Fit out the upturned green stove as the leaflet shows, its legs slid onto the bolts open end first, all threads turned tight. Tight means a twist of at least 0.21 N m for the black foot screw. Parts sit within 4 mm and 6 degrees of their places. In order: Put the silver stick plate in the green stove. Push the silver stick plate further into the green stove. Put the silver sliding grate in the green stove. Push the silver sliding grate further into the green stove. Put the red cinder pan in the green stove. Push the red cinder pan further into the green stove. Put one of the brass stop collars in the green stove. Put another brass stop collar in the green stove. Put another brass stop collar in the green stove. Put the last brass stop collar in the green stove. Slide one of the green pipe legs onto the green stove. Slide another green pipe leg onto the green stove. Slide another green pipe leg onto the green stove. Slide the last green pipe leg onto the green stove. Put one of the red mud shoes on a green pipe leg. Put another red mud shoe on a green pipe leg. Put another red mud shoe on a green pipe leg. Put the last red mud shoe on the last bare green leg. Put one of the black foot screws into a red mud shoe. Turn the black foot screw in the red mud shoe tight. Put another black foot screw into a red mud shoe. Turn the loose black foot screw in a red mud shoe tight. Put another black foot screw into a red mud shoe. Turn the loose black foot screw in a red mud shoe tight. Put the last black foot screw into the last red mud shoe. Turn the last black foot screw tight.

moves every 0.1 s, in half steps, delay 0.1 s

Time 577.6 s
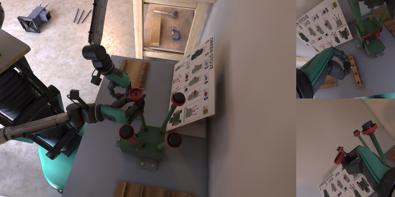C561 R499638326577502564563481425000t516545622i524550625m505542619r490543556l478542551e370629285 L476665348473594479406470485020t516470624i525435625m508434624r490457556l478458551e464574430

L537376477500456514500
L537374477504462506500e514464488
L537374477510470498500e521466475
L537374475514474492500
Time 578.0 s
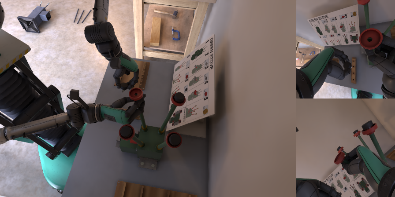C561 R499638326577502564563481425000t516545622i524550625m505542619r490543556l478542551e370629285 L485638344478594476414469460020t517470624i525435625m507435625r490457556l478458551e465567429

L535378467516482486500
L531384457513492476500
L522406439509510462500
Rt504530483i491474486 L514436428507524454500
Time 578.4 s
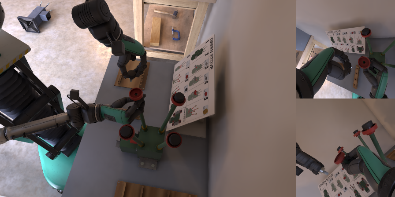C561 R499638326577502564563481425000t516545622i524550625m505542619r490543556l478542551e370629285 L493616335499599483410492458020t517470624i525435625m507435625r490457556l478458551e472562418

L508480442503522464500
L503514464501512480500
L502516484
L498506494500502496500
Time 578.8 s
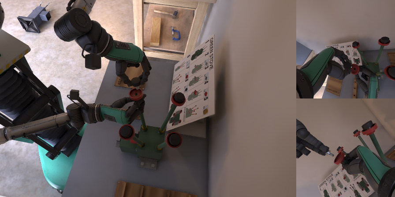C561 R499638326577502564563481425000t516545622i525551626m505542619r490543556l478542551e370629285 L494617328511598484406505466020t517470624i525435625m507435625r490457556l478458551e475563411

hold
Lt504464483i496520493m498518492
Rt504530483i490472484
hold
